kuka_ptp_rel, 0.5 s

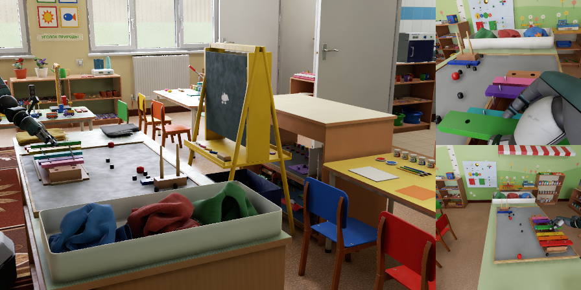R joints -38 34 103 -15 60, 587 462 100, 8 71 -70, 100 -10 1, 14, tips 16 26 124, 15 67 126, 6 45 63. Torso joints 471. Base. Camera 2429 287 534, -88 41 -25, 42 91 0

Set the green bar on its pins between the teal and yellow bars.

PTP_REL {A1 0.05, A2 1.24, A3 0.18, A4 -1.27, A5 -1.10}
GRIP(0.4)
